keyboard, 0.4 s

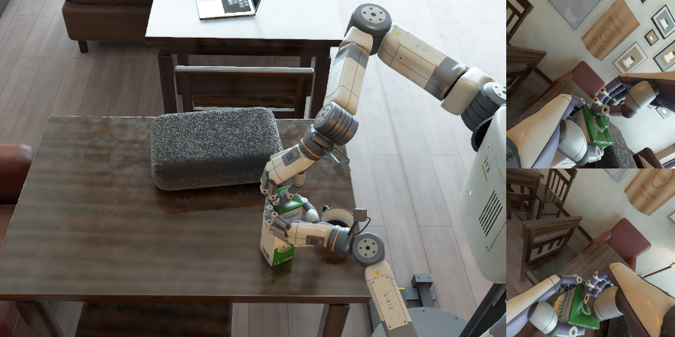R 89 970 803, -1 100 -1, -97 -1 -24, 0, tips 22 49 117, 23 60 125, 3 60 124, -13 62 122, -28 64 110. L 95 1003 814, -43 8 90, 90 1 43, 60, tips 12 -10 124, 22 -85 126, 5 -86 125, -12 -86 122, -28 -87 109. Camera 1209, 2 74 68, 100 -2 0

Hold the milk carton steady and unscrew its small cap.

R> z47 thumb -3 -12 2 index -1 3 1 middle 1 2 1 little 0 3 -1 L> x15 thumb 1 0 -1 index 0 2 0 ring 1 -1 -1 little 0 1 1
